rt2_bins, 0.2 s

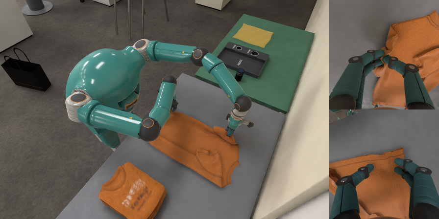R 319 117 40, -1 0 -100, 21 98 0, 46, tips 0 -32 145, 12 31 147, -12 31 147. L 667 157 62, -1 0 -100, 11 -99 0, 0, tips 0 5 142, 12 -8 145, -12 -8 145. Base. Camera 710 -526 1000, -34 53 -78, 84 54 0

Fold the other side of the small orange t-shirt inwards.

0 128 132 129 128 128 108 161 128 129 128 128 128 128 128 127 128 128 128 128 128 128 128 255 128 128 128 128 128 128 128 128 128 128 128 128
